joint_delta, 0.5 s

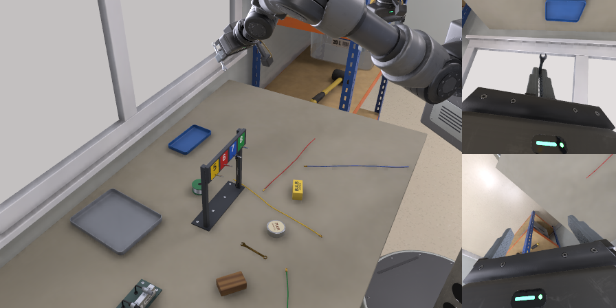R joints 135 -13 -120 92 -46 43 -160, 451 72 273, 0 0 -100, 0 100 0, 110. L joints -1 125 -9 121 -37 -14 147, 497 570 301, 67 24 -71, -34 94 0, 4. Torso joints 663. Base. Camera -557 994 837, 73 -31 -61, -39 -92 0

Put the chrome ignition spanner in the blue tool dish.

R499502499501501499499500 L591317341421653547209496 B500500500
